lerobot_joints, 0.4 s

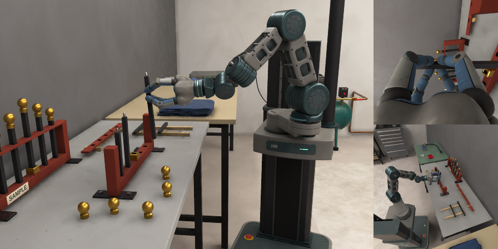R joints -34 83 14 127 36 -39 -103, 428 -408 251, 25 -96 -11, 72 26 -65, 18, tips 0 -18 156, 18 0 156, 0 19 156, -19 0 156. Torso joints 533. Base. Camera 1462 196 452, -88 -40 -26, -40 91 -3
{"j1.pos": -34.4, "j2.pos": 82.6, "j3.pos": 14.2, "j4.pos": 127.2, "j5.pos": 35.7, "j6.pos": -38.6, "j7.pos": -103.3, "grip.pos": 11, "thumb_x.pos": 0.0, "thumb_y.pos": -18.0, "thumb_z.pos": 155.6, "index_x.pos": 18.1, "index_y.pos": 0.0, "index_z.pos": 156.0, "middle_x.pos": 0.0, "middle_y.pos": 18.6, "middle_z.pos": 156.0, "ring_x.pos": -18.6, "ring_y.pos": 0.0, "ring_z.pos": 156.1, "t1.pos": 532.9, "forward.pos": 0.0, "left.pos": 0.0, "turn_left.pos": 0.0}

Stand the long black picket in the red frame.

{"j1.pos": -36.3, "j2.pos": 72.5, "j3.pos": 28.3, "j4.pos": 113.8, "j5.pos": 51.2, "j6.pos": -37.4, "j7.pos": -96.7, "grip.pos": 2, "thumb_x.pos": 0.0, "thumb_y.pos": 6.2, "thumb_z.pos": 141.4, "index_x.pos": -18.8, "index_y.pos": 1.0, "index_z.pos": 128.1, "middle_x.pos": 2.0, "middle_y.pos": -18.3, "middle_z.pos": 128.0, "ring_x.pos": 19.4, "ring_y.pos": 1.0, "ring_z.pos": 128.1, "t1.pos": 532.9, "forward.pos": -0.1, "left.pos": 0.0, "turn_left.pos": 0.0}
